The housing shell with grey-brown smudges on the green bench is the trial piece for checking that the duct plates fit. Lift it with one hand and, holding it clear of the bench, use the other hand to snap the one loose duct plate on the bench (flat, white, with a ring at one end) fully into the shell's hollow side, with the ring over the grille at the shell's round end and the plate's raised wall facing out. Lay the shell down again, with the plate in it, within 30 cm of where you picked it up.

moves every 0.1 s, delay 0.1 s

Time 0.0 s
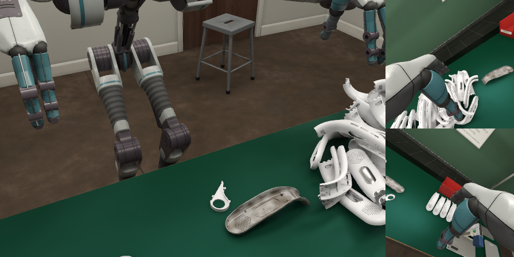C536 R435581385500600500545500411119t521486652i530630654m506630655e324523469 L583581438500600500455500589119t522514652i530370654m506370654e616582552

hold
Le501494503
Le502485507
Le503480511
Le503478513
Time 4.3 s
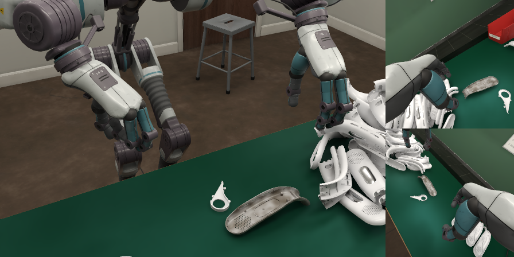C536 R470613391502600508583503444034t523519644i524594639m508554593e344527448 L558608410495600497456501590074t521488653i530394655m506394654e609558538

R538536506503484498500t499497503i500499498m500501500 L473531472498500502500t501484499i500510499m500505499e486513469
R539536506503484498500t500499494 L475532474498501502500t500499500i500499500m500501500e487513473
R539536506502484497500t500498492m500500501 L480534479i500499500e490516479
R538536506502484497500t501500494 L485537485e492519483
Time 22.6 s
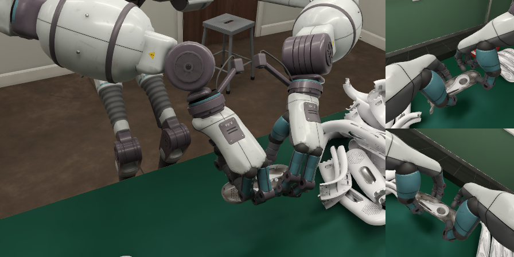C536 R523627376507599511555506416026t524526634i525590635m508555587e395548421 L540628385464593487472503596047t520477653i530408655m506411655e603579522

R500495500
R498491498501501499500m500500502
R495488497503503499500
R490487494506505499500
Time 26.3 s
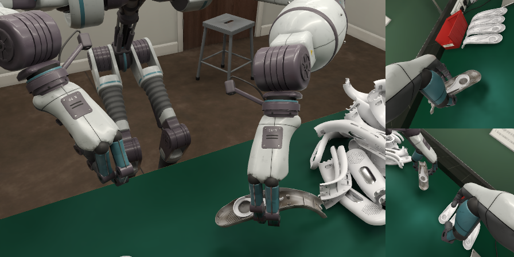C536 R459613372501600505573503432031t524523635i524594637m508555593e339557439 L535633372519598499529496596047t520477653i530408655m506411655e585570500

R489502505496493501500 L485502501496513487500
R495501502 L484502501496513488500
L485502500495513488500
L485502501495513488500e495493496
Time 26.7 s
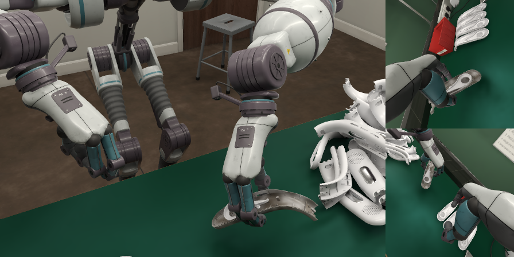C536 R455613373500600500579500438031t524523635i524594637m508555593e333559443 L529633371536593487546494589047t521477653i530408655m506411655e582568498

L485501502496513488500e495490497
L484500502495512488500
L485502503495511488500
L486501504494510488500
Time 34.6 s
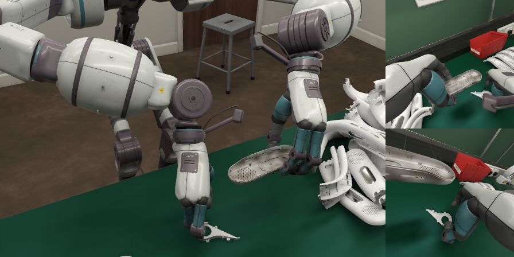C536 R506654380515599497482500402031t524523635i524594637m508555593e392567418 L543620390472595486469505595047t521477653i530408655m506411655e605578526

R501518500
R501518500e500512499
R501516500499500499500
R500512500
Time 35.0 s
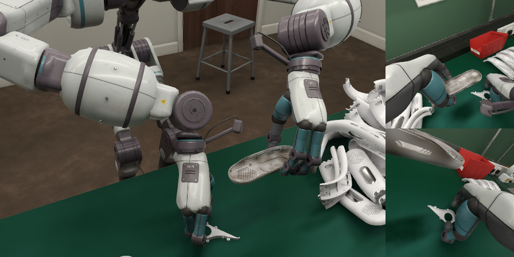C536 R507662380515599498483500402031t524523635i524594637m508555593e394571418 L543620390472595486469505595047t521477653i530408655m506411655e605578526

R500508500
hold
hold
hold
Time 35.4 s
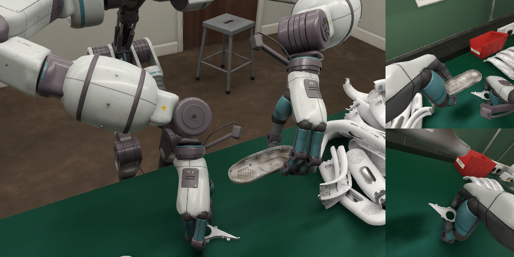C536 R507664380516599497482500402031t524523635i524594637m508555593e394573418 L543620390472595486469505595047t521477653i530408655m506411655e605578526

R499501500
R500502500
R500503500
hold
R500503500t500504499i501496499
R500504500t500502500i500498500
Rt500503499i500497499m500500498
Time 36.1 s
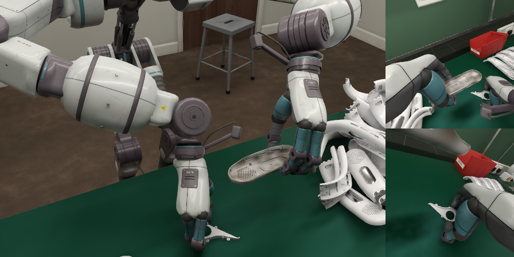C536 R507665380516599497482500402029t524524634i525592636m508555593e394573418 L543620390472595486469505595047t521477653i530408655m506411655e605578526

Rt500503500i500498500m500499496
hold
Rt500504499i500496499m500500496
Rm500500496
R500503500t500503499m500500496
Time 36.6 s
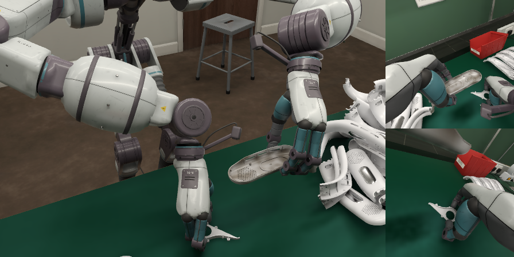C536 R507665380516599497482500402024t524527633i525590635m508554588e394573418 L543620390472595486469505595047t521477653i530408655m506411655e605578526

Rm500500496
R500503500i500497500m500500496
Rt500503500m500501497
hold
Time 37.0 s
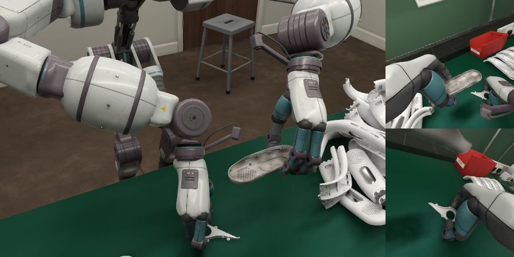C536 R507665380516599497482500402023t524528633i525589635m508554583e394573418 L543620390472595486469505595047t521477653i530408655m506411655e605578526

hold
hold
R500499500
R498495500501499500500
R494486498500497500500t500502500m500500501
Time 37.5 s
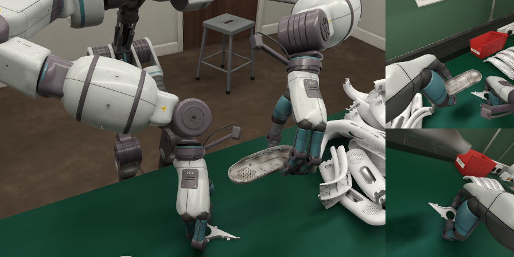C536 R507665380516599497483500402023t524528633i525589635m508555581e394573418 L543620390472595486469505595047t521477653i530408655m506411655e605578526

R488475496500494500500i500498499m500500502
R481465494500490499500m500500503
R476458491500487498500
R476455491500485498500e454483513
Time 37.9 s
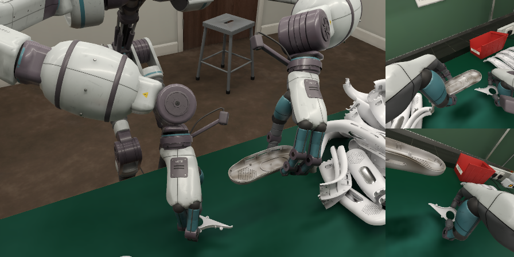C536 R501653378517599498494499400023t524528633i525589635m508555584e385567419 L543620390472595486469505595047t521477653i530408655m506411655e605578526

R480452491499484499500m500499501e457486513
R485450491499483499500
R491450491500482498500m500500501
R500455494500482498500
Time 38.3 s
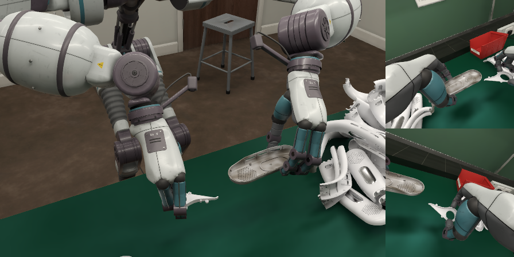C536 R494635375518598501515498401023t524528633i525589635m508554585e368560425 L543620390472595486469505595047t521477653i530408655m506411655e605577526

R509462496500482498500m500500501
R523473500500483498500e506494499
R534483502500484498500e517499494
R541491505499485499500e525501491
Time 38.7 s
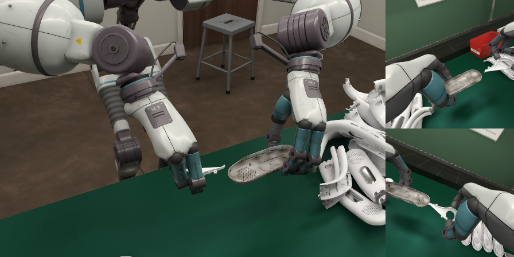C536 R499618374520598506543497410023t524528633i525589635m508554586e365555427 L543620390472595486469505595047t521477653i530408655m506411655e605578526

R542494506499486499500
R539498509500490498500
R533501510500494498500
R527504510500497499500
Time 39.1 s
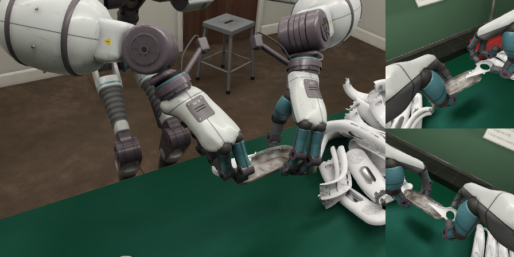C536 R516616377520598509558496419023t524528633i525589635m508554586e376554423 L543620390472595486469505595047t521477653i530408655m506411655e605578526

R522506510
R516505508
R510503505e507503498
R505501503
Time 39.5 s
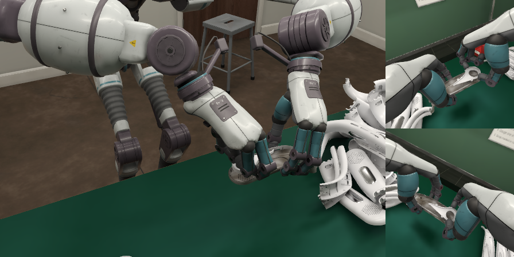C536 R524618381520597510560496420023t524528633i525589635m508554586e385554422 L543620390472595486469505595047t521477653i530408655m506411655e605578526

R501501501
hold
hold
R501501500501500502500
R502502501502500504500
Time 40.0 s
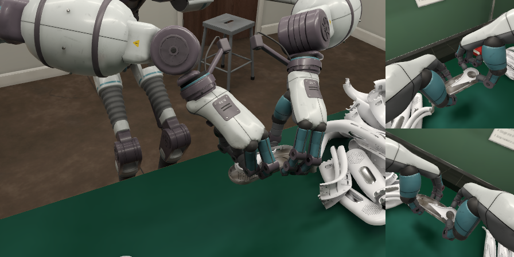C536 R526618382520597509559495420023t524528633i525589635m508554586e386554421 L543620390472595486469505595047t521477653i530408655m506411655e605578526

R503502501501500505500
R503503501501500505500
R502502500500500504500
R501502500499500503500
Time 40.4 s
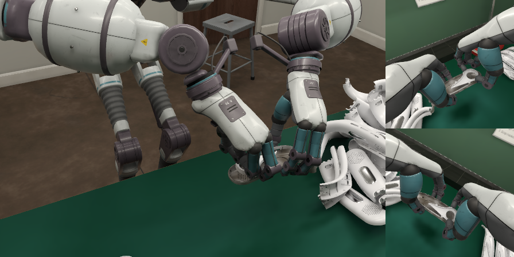C536 R526619382515598511560500420023t524528633i525589635m508554586e390553421 L543620390472595486469505595047t521477653i530408655m506411655e605578526

hold
hold
hold
hold
R500501499500500501500
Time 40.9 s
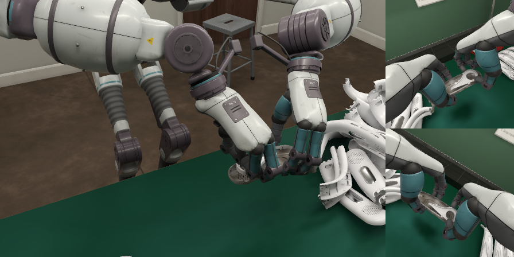C536 R527620382512599511560502420023t524528633i525589635m508554586e391552421 L543620390472595486469505595047t521477653i530408655m506411655e605578526

hold
R500501500
R500501500499500500500
Rt501501499i500499500
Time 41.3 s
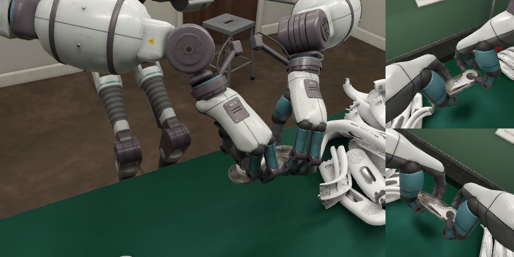C536 R526620382511599510560502420023t524528633i525589635m508554586e392552421 L543620390472595486469505595047t521477653i530408655m506411655e605578526

Rt500501500
Rt500499500i500501500
hold
Rt500499500i500501500
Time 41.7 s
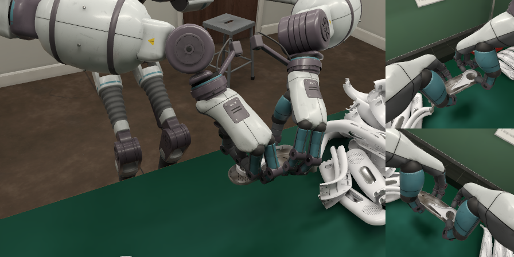C536 R527620382511599510560501420024t524527634i525589635m508554586e392552421 L543620390472595486469505595047t521477653i530408655m506411655e605578526

Rt500499500i500501500
hold
Rt500499500m500500502
Rm500500504
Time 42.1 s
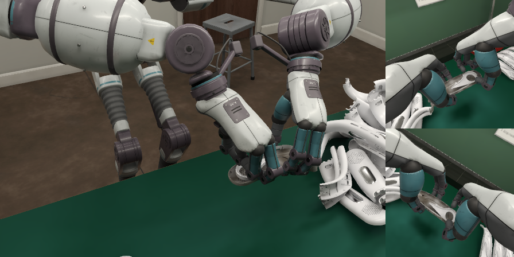C536 R527620382511599510560501420026t524526634i525590635m508554586e392552421 L543620390472595486469505595047t521477653i530408655m506411655e605578526

Rm500500505
Rm500500504
Rm500500503
hold
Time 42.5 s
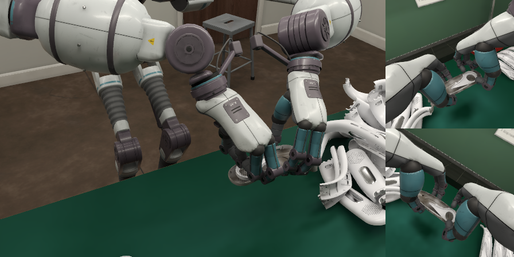C536 R527620382511599510560501420026t524526634i525591635m508554592e392552421 L543620390472595486469505595047t521477653i530408655m506411655e605578526

hold
R500498500
R499495500
R499491499
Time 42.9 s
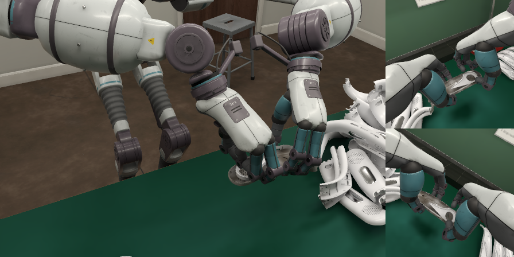C536 R526620382511599510560501420026t524526634i525591635m508554593e392552421 L543620390472595486469505595047t521477653i530408655m506411655e605578526

R497488498501501500500
R493487496504503499500
R488488493508505499500
R483490490512507498500e490505500
